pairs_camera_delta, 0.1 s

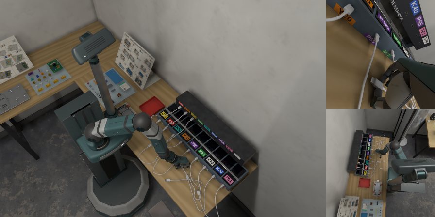R 131 403 1795, 8 76 65, 98 -18 8, 7, tips 17 30 106, 18 61 107, 6 44 74. Base. Camera 1703, -3 -57 -82

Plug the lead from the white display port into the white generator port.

position x=-1 y=+1 z=+1 rotation rx=+0.1 ry=-0.2 rz=+0.0 grip=-7 thumb thumb_x=+1 thumb_y=+9 thumb_z=-3 index index_x=+1 index_y=-7 index_z=-3 middle middle_x=+0 middle_y=+0 middle_z=-3
